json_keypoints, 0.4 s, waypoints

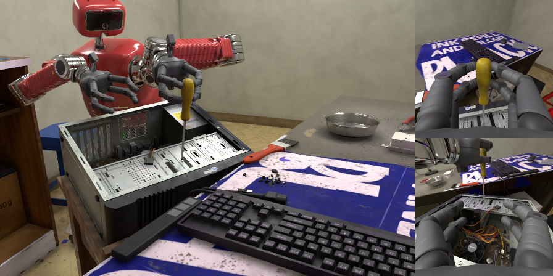R 585 411 866, 22 93 -31, 95 -27 -13, 70, tips 18 -43 146, 18 43 147, -18 43 147, -18 -43 147. L 655 648 920, 64 71 -28, 74 -67 -2, 19, tips 19 17 145, 18 -18 145, -18 -17 146, -18 17 145. Camera 1417 1043 1104, -86 -39 -33, -41 91 -2
{"right": {"points": [558.5, 299.5, 903.4, 541.5, 422.6, 871.9, 627.6, 398.5, 860.3], "thumb": [18.4, -43.4, 146.4], "index": [18.4, 42.8, 146.7], "middle": [-18.4, 42.8, 146.7], "ring": [-18.4, -42.8, 146.7]}, "left": {"points": [577.7, 562.3, 953.7, 669.6, 634.5, 920.0, 640.5, 661.0, 920.6], "thumb": [19.4, 17.0, 145.1], "index": [18.4, -18.3, 145.3], "middle": [-18.4, -16.6, 145.6], "ring": [-18.4, 16.9, 145.4]}}

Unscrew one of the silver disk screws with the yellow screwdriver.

{"right": {"points": [558.3, 299.9, 903.9, 541.1, 423.0, 872.3, 627.6, 398.8, 860.7], "thumb": [18.4, -44.0, 146.9], "index": [18.4, 42.9, 147.0], "middle": [-18.4, 42.9, 147.0], "ring": [-18.4, -42.9, 147.0]}, "left": {"points": [559.6, 585.0, 956.2, 662.0, 639.9, 923.8, 647.8, 660.0, 922.4], "thumb": [18.4, -9.0, 132.1], "index": [19.4, 18.9, 124.3], "middle": [-18.4, 20.4, 124.5], "ring": [-17.4, -20.0, 123.5]}}
